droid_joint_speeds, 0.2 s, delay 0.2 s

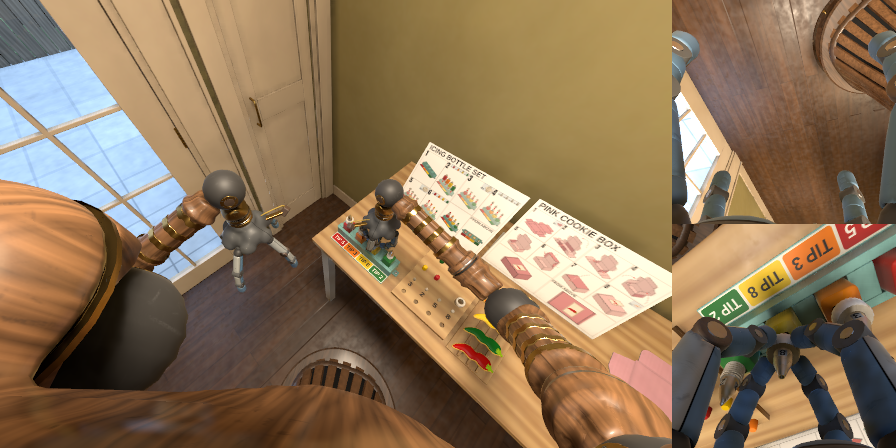R joints 25 40 -78 94 39 -101 75, 604 10 106, 0 0 -100, 96 -28 0, 28, tips 0 -24 178, 23 0 178, 0 24 178, -25 0 179. L joints -82 -52 78 147 58 -115 136, 365 341 268, -1 0 -100, 0 -100 0, 195, tips 0 110 179, 110 0 179, 0 -110 179, -110 0 179. Torso joints 522. Base. Camera 104 23 934, 53 16 -83, 29 -96 0

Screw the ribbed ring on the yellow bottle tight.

[-0.07, -0.14, 0.21, 0.01, -0.14, -0.10, 0.97, 0.93, 0.000, -0.009, 0.005, 0.009, 0.000, 0.009, -0.005, 0.009, 0.000, -0.009, 0.000, 0.005, -0.01, 0.00, 0.02, 0.01, 0.01, -0.01, 0.01, 0.00, 0.000, 0.000, 0.000, 0.000, 0.000, 0.000, 0.000, 0.000, 0.000, 0.000, 0.000, 0.000, -0.005, 0.000, 0.000, 0.00]
